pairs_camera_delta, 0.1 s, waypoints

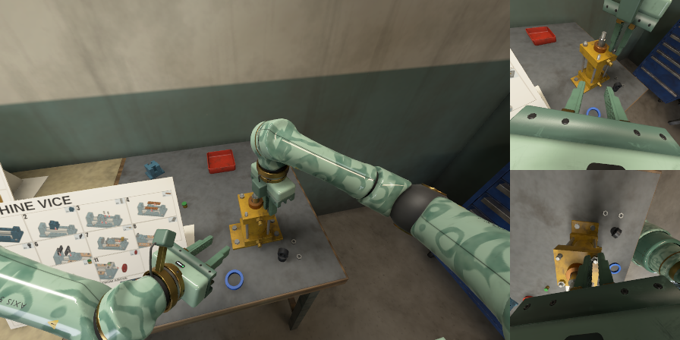R 39 97 559, 1 74 67, 53 57 -63, 12. L -85 167 471, 46 -15 87, 85 36 -39, 36. Base. Head -13 44. Camera 620, 0 -72 -69

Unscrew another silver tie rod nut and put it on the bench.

R: position x=+0 y=+2 z=-2 rotation rx=-0.1 ry=-29.2 rz=-26.6 grip=-5 | L: position x=+1 y=+0 z=-2 rotation rx=+0.3 ry=+0.1 rz=-0.1 | base forward=+0 left=+0 turn_left=+0.0 | head pan=-0.3 tilt=+0.0
